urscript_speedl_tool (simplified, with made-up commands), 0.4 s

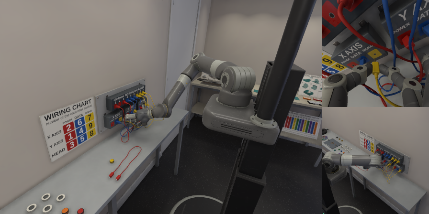R -202 573 1020, -89 41 20, 43 61 66, 8, tips 0 -16 175, 30 95 176, 0 15 177, -30 95 176. Base. Camera 1523, 2 41 91, 100 -6 0

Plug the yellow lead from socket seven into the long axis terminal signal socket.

speedl(in_tool([0.006, 0.003, 0.018, -0.03, 0.03, 0.02]), a=5)
rq_move(255)
set_thumb([0.000, 0.000, 0.000])
set_index([0.000, 0.000, 0.000])
set_middle([0.000, 0.000, 0.000])
set_ring([0.000, 0.000, 0.000])
set_base([0.000, 0.000, 0.000])
